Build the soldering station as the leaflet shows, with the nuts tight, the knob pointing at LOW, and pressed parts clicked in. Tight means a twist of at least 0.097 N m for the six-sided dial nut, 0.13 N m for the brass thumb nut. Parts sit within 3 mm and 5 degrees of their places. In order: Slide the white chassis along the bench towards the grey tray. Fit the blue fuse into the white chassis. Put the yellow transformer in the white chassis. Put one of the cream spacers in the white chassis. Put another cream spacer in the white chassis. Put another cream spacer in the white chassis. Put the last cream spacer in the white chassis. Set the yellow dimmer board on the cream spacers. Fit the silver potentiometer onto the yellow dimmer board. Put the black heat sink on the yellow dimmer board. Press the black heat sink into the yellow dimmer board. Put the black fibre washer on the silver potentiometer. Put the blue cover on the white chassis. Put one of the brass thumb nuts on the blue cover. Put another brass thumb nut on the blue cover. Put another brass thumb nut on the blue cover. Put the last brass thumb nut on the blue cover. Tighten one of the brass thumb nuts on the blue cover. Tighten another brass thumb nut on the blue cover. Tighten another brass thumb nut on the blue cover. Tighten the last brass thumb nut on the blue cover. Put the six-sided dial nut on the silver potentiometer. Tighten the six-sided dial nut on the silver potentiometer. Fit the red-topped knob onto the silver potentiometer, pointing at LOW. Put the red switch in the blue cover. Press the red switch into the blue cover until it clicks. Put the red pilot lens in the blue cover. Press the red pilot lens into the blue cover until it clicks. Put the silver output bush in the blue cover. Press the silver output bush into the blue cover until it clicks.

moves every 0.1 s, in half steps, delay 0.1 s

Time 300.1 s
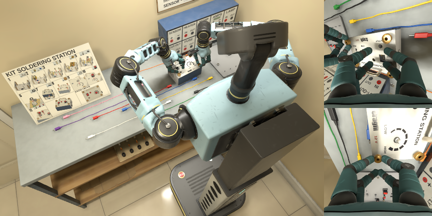C557 R545721464508600504461500592011t518486631i519514631m481506631r481495631e614660444 L511720457547587516418550471024t519520631i519480631m481481631r481520631e458646381

R495502478498652499500e498508499
R491502480500652500500e498508499
R486502482500654500500e500504500
R483502485500650500500t500506498i500490496m500490495r500511495
R484500488500630500500t500502500i500497499m500497499r500504499
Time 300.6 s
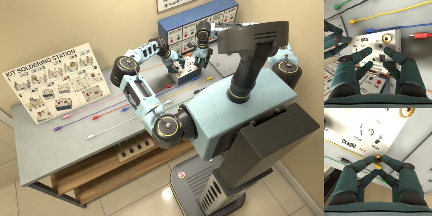C557 R544721460507600495560500580011t518487631i519514631m481506631r481495631e614662444 L511720457547587516418550471024t519520631i519480631m481481631r481519631e458646381

R485500493498598499500t500499500i500501500m500501500r500499500
R492500497500542500500t500497500i500503500m500503500r500497500
R502500501500486500500t500495500i500505500m500505500r500495500 Lr500517503
R508498505500428500500t500493500i500507500m500510500r500488500
R513498510500388500500t500498500i500504500
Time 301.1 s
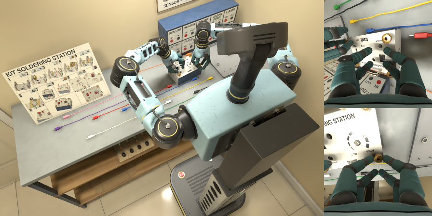C557 R542721458503600492593500536018t518483631i519518631m481509631r481492631e614663444 L511720457547587516418550471024t519519631i519480631m481481631r481519631e458646381

R512500515500364500500i500499500m500507500e497492501 Lr500517502
R512500519500354500500e499486502
R508500521501350498500e496484502
R505500522501350498500 Lt500518502
R498500522501348498500
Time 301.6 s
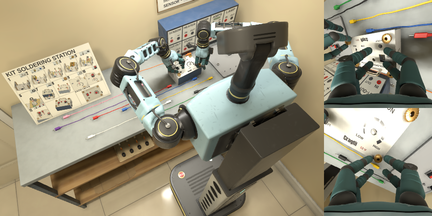C557 R545721461508600497533500594022t518481631i519519631m481518631r481481632e614661444 L511720457547587516418550472023t518519631i519480631m481481631r481519631e458646381

R495502520499348497500
R490502520499348497500
R487502518500348500500t501505500i500495500m500494500r500506499e500494500
R483502516500348500500e503492499 Lt500518503
R481502512500348500500t500505500m500494500r500506500e503492499
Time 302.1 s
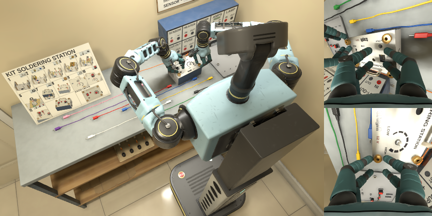C557 R544721465507600506435500576019t518482631i519518631m481518631r481482632e614660444 L511720457547587516418550471024t519520631i519480631m481481631r481520631e458646381

R479502508501348498500t500500499m500494500r500505500e500496500
R476500504501352498500t500499500i500501500m500494500r500505500e500498500
R478500501501372498500m500494500r500505500e500498500
R484500499500402500500m500494500r500505500e499494502
R493502500500456500500r500505500e503500499 Lr500516503
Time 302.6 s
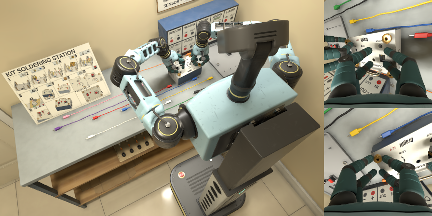C557 R540721467499600509401500486017t519483631i519516631m481509631r481490631e614659444 L511720457547587516418550471024t519520631i519480631m481481631r481520631e458646382

R501502503500514500500t500504499i500496499m500497499r500503499
R508500503500572500500t500508498i500490497m500492496r500508496
R514502500500612500500t500510496i500486495m500487493r500513493e500502500
R518502497500636500500t500510496i500486495m500487493e500502500
R518500494500646500500e500502500
